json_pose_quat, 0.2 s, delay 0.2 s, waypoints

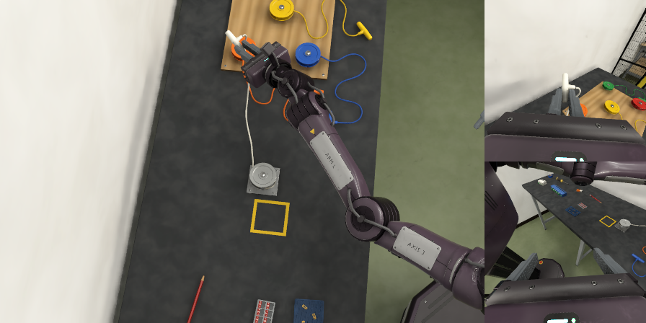R 321 -57 316, -12 77 -63, 99 17 2, 110. L 900 224 262, 94 4 -34, 4 -100 0, 12. Camera 53 776 1854, 35 -21 -91, -61 -79 -5
{"right": {"position": [0.321, -0.057, 0.316], "rotation": [0.323, -0.579, -0.692, -0.286], "gripper": 0.110}, "left": {"position": [0.900, 0.224, 0.262], "rotation": [0.013, -0.818, -0.016, -0.575], "gripper": 0.012}}

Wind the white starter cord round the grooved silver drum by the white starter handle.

{"right": {"position": [0.321, -0.057, 0.317], "rotation": [0.323, -0.579, -0.692, -0.287]}, "left": {"position": [0.884, 0.137, 0.205], "rotation": [-0.013, -0.821, 0.023, -0.571], "gripper": 0.000}}
